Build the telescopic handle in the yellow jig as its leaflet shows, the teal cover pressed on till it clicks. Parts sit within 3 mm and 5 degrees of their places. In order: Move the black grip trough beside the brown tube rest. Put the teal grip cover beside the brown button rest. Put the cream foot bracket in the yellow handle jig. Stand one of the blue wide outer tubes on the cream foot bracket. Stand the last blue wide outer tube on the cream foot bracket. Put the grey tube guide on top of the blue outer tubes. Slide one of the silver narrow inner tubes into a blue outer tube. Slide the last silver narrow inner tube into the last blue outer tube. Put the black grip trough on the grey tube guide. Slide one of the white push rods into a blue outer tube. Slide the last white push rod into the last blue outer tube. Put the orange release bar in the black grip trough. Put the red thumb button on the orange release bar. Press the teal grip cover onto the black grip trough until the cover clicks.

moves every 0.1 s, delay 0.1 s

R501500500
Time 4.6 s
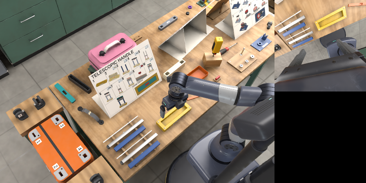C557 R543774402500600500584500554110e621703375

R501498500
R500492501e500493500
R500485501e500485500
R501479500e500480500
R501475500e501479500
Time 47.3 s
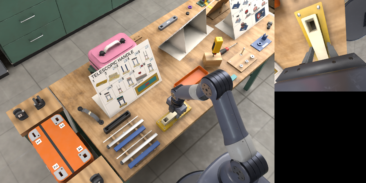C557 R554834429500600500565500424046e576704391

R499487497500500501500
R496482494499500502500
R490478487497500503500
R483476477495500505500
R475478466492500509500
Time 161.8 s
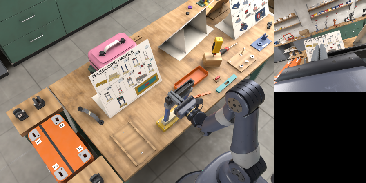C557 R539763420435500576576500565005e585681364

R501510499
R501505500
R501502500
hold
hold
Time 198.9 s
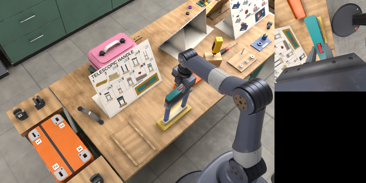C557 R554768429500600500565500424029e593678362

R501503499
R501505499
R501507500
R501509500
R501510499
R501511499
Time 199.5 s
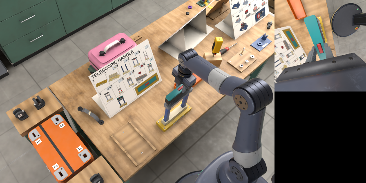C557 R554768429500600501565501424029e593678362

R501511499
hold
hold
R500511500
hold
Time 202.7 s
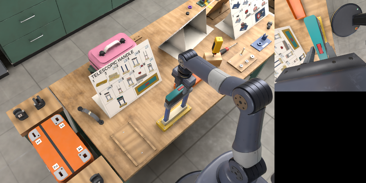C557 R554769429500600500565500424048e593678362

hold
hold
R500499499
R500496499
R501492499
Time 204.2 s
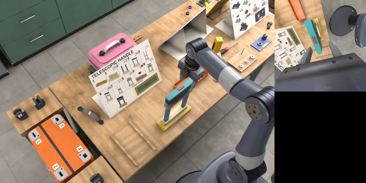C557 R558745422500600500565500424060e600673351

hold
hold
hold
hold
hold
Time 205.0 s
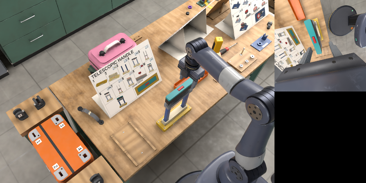C557 R558746422500600500565500424060e599673351

done
